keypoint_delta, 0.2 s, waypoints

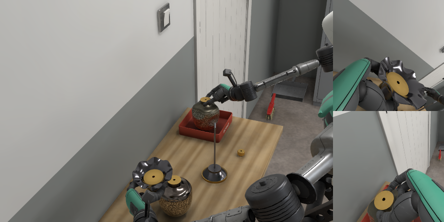R 120 958 1609, -79 60 12, 17 2 99, 29, tips 17 15 124, 16 72 125, 6 46 62, -10 42 56, -22 42 51. L -78 844 973, 50 17 85, 86 0 -50, 39, tips 15 -19 124, 23 -71 126, 7 -74 125, -10 -43 56, -22 -42 51. Base. Camera 1094, -3 53 85, 100 5 0

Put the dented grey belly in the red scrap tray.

R501498506501500485496500495t499498500i500503500m500500500r500500500l501500500 L500500500487499508513499493t503471492i499513497m500515496r500501500l501501501 B500500500
